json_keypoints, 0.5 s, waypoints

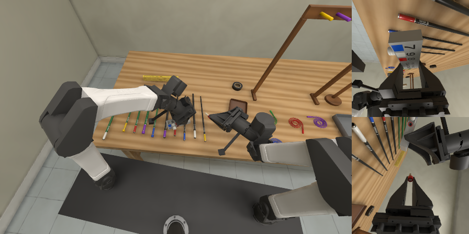R 374 -78 960, 62 77 -15, -13 28 95, 13. L 372 43 908, 27 -56 -78, 88 47 -3, 39. Camera 22 13 1492, 52 10 -85, 18 -98 0
{"right": {"points": [300.1, -170.8, 977.9, 376.6, -83.0, 944.7, 372.4, -73.7, 975.7]}, "left": {"points": [339.0, 109.9, 1001.8, 397.8, 56.6, 907.0, 345.3, 28.7, 908.8]}}

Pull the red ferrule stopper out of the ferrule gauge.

{"right": {"points": [299.8, -170.7, 978.0, 375.6, -81.4, 949.6, 372.7, -74.9, 971.1]}, "left": {"points": [284.3, 171.0, 941.3, 318.3, 108.2, 841.8, 269.7, 99.3, 843.0]}}
